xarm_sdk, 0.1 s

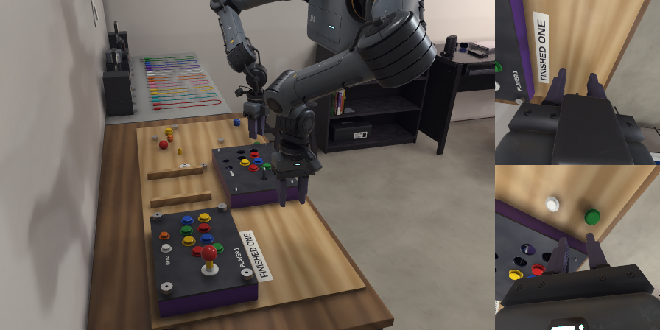R 215 -223 92, 0 0 -100, -76 -65 0, 33. L 268 298 143, 0 0 -100, -100 0 0, 40. Base. Camera 597 1168 720, -22 -86 -46, -97 25 0
right.set_servo_cartesian([214.9, -223.4, 92.0, 180.0, 0.0, -49.7])
right.set_gripper_position(294)
left.set_servo_cartesian([267.8, 298.1, 142.6, -179.9, 0.1, -89.9])
left.set_gripper_position(361)
base.move(0.0, 0.0, 0.0)

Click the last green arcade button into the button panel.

right.set_servo_cartesian([204.3, -255.9, 78.9, 180.0, 0.1, -49.7])
right.set_gripper_position(330)
left.set_servo_cartesian([267.3, 298.1, 142.7, -180.0, 0.2, -89.8])
base.move(-0.1, 0.1, 0.0)
